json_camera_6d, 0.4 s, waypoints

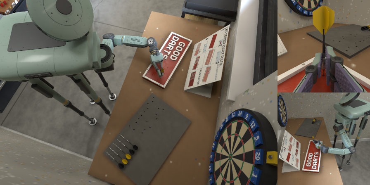R 157 -132 1151, 24 95 -20, -97 23 -7, 6. Base. Camera 1096, -3 -37 -93
{"arm": {"position": [0.157, -0.132, 1.151], "rotation": [0.025, -0.209, -0.978, -0.971, 0.228, -0.074], "gripper": 0.006}, "base": [0.000, 0.000, 0.000]}

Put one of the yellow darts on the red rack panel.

{"arm": {"position": [0.157, -0.133, 1.149], "rotation": [0.025, -0.209, -0.978, -0.971, 0.228, -0.074], "gripper": 0.000}, "base": [0.000, 0.000, 0.000]}
